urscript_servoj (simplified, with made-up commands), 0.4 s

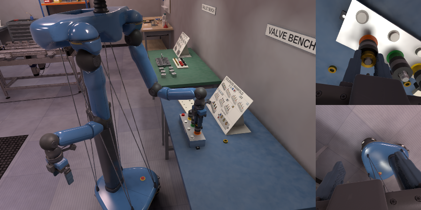R joints 97 -7 120 0 -113 0, 44 -514 152, 0 0 -100, -99 12 0, 94. L joints -7 18 88 0 -105 -124, 539 162 139, 0 0 -100, -76 65 0, 27. Torso joints 845. Base. Camera 761 -950 959, -35 78 -52, 92 40 -3
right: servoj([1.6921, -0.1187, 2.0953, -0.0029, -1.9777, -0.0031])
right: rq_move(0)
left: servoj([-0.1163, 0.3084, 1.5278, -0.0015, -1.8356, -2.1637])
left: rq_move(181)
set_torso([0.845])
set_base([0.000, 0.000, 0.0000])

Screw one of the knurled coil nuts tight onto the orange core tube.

right: servoj([1.6934, -0.1193, 2.0961, -0.0025, -1.9777, -0.0042])
left: servoj([-0.1144, 0.3075, 1.5312, -0.0012, -1.8380, -2.3609])
left: rq_move(255)
set_base([0.000, 0.000, 0.0004])
